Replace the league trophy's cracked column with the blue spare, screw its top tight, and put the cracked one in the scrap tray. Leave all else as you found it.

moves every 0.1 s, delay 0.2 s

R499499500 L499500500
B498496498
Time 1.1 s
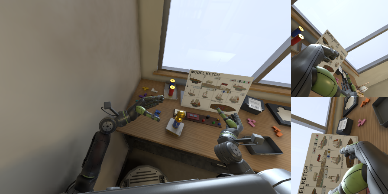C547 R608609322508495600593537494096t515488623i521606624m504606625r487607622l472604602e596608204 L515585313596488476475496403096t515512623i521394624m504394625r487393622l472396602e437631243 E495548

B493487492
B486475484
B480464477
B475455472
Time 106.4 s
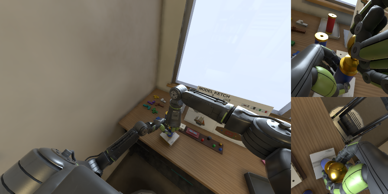C539 R543623342498588547504547412049t515515625i524578625m506578626r490540566l479539560e582560282 L541646343577560478472501404033t516479624i522430626m504432625r488437622l473434609e440630282 E527539

hold
R500499498500498500500
hold
R500499499
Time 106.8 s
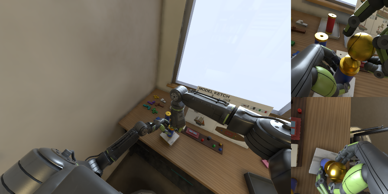C539 R543624342482589543534547418049t515515625i524578625m506578626r490540566l479539560e582560282 L541646343577560478472501404033t516479624i522430626m504432625r488437622l473434609e440630282 E527539

L500503498
L500504498
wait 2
R501499499500502500500t500505500i500495500m500494500
R500499499500504500500 L500505497
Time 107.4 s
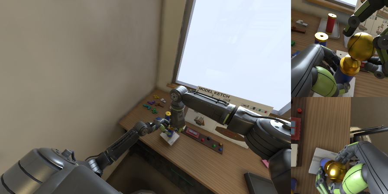C539 R543624342482588543534547418049t515515625i524578625m506578626r490540566l479539560e582560282 L541646343577560478472501404033t516479624i522430626m504432625r488437622l473434609e440630282 E527539

R500499499500507500500t500505500i500495500m500494500
R499499499500512500500t500505500i500495500m501494500
R499499498501521500500t500499500i500495500m500499500
R498499498501531500500t501509498i499496499m500495498r500500499l500500499e498500500
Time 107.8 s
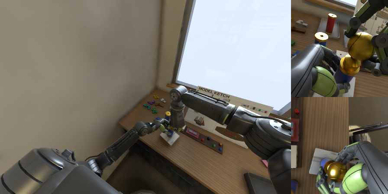C539 R543624342486589544526546415039t515519625i524573625m506573626r490540566l479539560e582561282 L541646343577560478472501404033t516479624i522430626m504432625r488437622l473434609e439630282 E527539

R497499500501542500500t502520495i498493498m499491496r500500497l500500497
R496498501501551500500t503529492i498489497m500487495l501500497 Lt498479495
R496498500501554500500r500500497e495502503
R497498500501555500500i499487497m500485495r500500497l501501497e497501502
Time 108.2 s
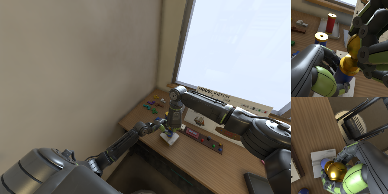C539 R543624343511588546479547414036t514521624i524572625m506572625r490540564l479539558e580563283 L541647343577560478472501404033t516479624i522430626m504432625r488437622l473434609e439630282 E527539

R498498501501556500500r500500497
R498498502501555500500r500500497l500500498 L501505498
R499498502501555500500r500500497l500500498e502499500
R500498502501555500500
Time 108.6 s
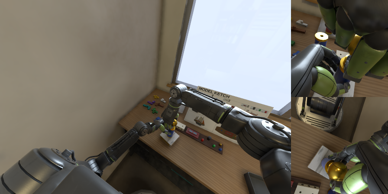C539 R543624343542588522422547459035t514521624i525571625m506571625r491540561l479540555e579563283 L541646343577560478472501404033t516479624i522430626m504432625r488437622l473434609e439630282 E527539

R501498502501556499500t504527492r500501498l500501498e504496500
R502498503501556499500
R503498502501555500500
R503498501501555500500t505527492r499501499l500501499e508494498
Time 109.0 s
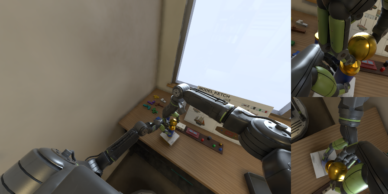C539 R543623343544588483417547531035t514521624i525571625m506571625r491540558l479540552e581561282 L541646343577560478472501404033t516479624i522430625m504432625r488437622l473434609e440630282 E527539

R504498501501555499500
R504499500500553499500
R503499499500541499500r500501499 L500504498
R502498499500526499500e501494500
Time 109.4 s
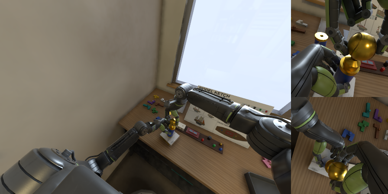C539 R543623343517588456467547582035t514521624i525571625m506571625r490541557l478541551e584559281 L541645343577560478472501404033t516479624i522430626m504432625r488437622l473434609e439630282 E527539

R502498499500519499500
R502499498500518500500
R502499498500518500500
R502498498500521499500
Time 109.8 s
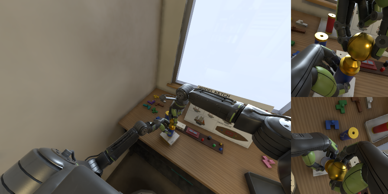C539 R543623343498588453503547588035t515521624i525571625m506571625r490542556l478541551e586557280 L541645343577560478472501404033t516479624i522430626m504432625r488437622l473434609e439630282 E527539

R503499498500534499500
R503499497500548499500e502494498
R504499496500555499500
R503499496501555500500t506526493i497487497r500501499
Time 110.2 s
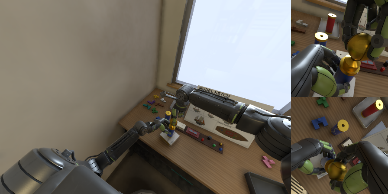C539 R543623343478588459541547578035t514522624i525571625m506571625r490542556l478541551e587556280 L541645343577560478472501404033t516479624i522430626m504432625r488437622l473434609e439629282 E527539

R503499495501555500500e499499501 Le501502499
R502499495500554499500t509526493 L500505498
R501498497500541499500
R500499500500487500500t513525493i497487497
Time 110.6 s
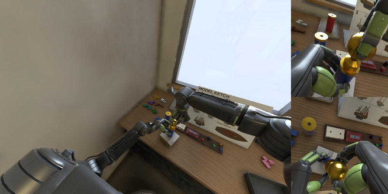C539 R543624343454588489585547523033t510523623i525571625m507570625r490543556l478541551e587556280 L541646343577560478472501404033t516479624i522430626m504432625r488437622l473434609e439630282 E527539

hold
R500499501500491500500
R500499501m499488496
hold
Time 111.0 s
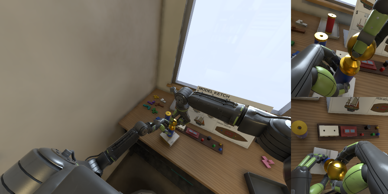C539 R543624342454588488585547524033t515522624i524572625m506569625r490543556l478541551e587557280 L541646343577560478472501404033t516478624i522430626m504431625r488437622l473434609e439630283 E527539

R500499501500502500500
R500499500500507500500e498497501
R500499500500511500500
R500499499500513499500
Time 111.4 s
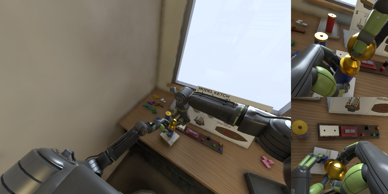C539 R543624342454588490585548521033t514522624i523571625m505569625r490543556l478541551e587557280 L541646343577560478472501404033t516478624i522430626m504431625r488437622l473434609e440630283 E527539

R500499499500514499500
R500499499500514500500
R500499499500513500500t513526493i498486496
R501499498500509500500
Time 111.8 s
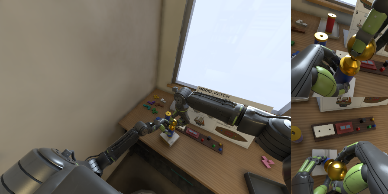C539 R543624343453588499588547505033t510523623i524571625m506570626r490543556l478541551e587557280 L541646343577560478472501404033t516478624i522430626m504431625r488437622l473434609e440630283 E527539

R500499499500498500500t516526493m500487495
hold
Rt517526492
hold
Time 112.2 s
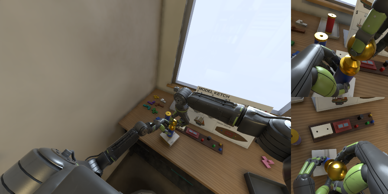C539 R543624342452588500588548504032t510523624i525571625m506570625r490543556l478541551e587557280 L541646343577560478472501404033t516478624i522430626m504431625r488437622l473434609e440630283 E527539

hold
Rt512520495i497489497m499490496 Lt499484497i499512497m500504499
Rt505507499i499496499m500497499 Lt500495499i500504499m500501499
Rt500499500i500501500m500501500 Lt500501500i500499500m500499500r500499500l500499500
Rt500497500i500503500m500503500 Lt500503500i500497500m500497500r500496500l500496500
Rt501495500i500505500m500505500 Lt499505500i500495500m500495500r500494500l500494500
Rt504484500i500516500m500518499r500498504l500500503 Lt499516499i499484499m500484500r500477500l499479500
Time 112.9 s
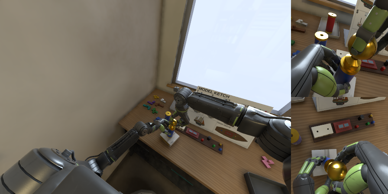C539 R543624342452588500588548503037t509520624i525573625m506572626r490543556l478541551e587557279 L541648343576561478472500404037t516480624i522428626m504430625r488435622l473433609e439630282 E527539

Rt505479500i499518500m500519500r500499503l500499503 Lt499512500i499486500l500481500
Rt504486501i499513500r500498506l501498506 Li499492500r500486499
Ri499505500m500505500l500499503 Lt500501500
Rt501500500l500500503 Ll500499500
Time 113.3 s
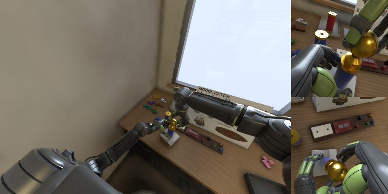C539 R543624342453588500588547503075t514501624i524591625m506591625r490541560l478540555e587557279 L541648342576561478472500404065t515493624i521413626m504414625r488414622l472412609e439630281 E527539

Rt500501500r500500502l500500502
Rr500500502
R501498499r500500502l500500502
R501493499r500500502
R500486499r500500502l501500501 L499498499
